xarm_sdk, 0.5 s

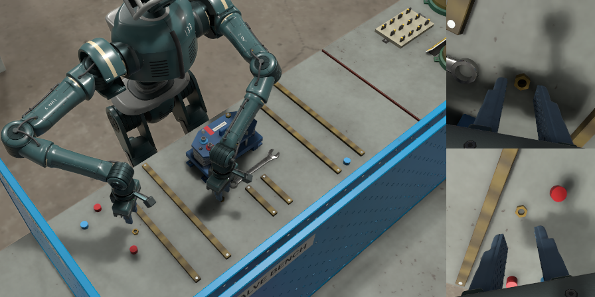R 368 -373 926, 0 0 -100, 60 -80 0, 31. L 454 -82 857, 0 1 -100, 25 -97 -1, 31. Base. Camera 1197 -698 2364, -47 39 -80, 64 77 0
right.set_servo_cartesian([368.4, -373.2, 925.6, 180.0, 0.0, 36.8])
right.set_gripper_position(243)
left.set_servo_cartesian([454.0, -81.6, 857.2, -179.6, -0.2, 14.7])
left.set_gripper_position(239)
base.move(0.0, 0.0, 0.0)

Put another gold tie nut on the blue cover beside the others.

right.set_servo_cartesian([368.3, -375.3, 916.7, 179.9, 0.0, 38.7])
left.set_servo_cartesian([454.2, -83.9, 846.8, -179.8, -0.2, 13.6])
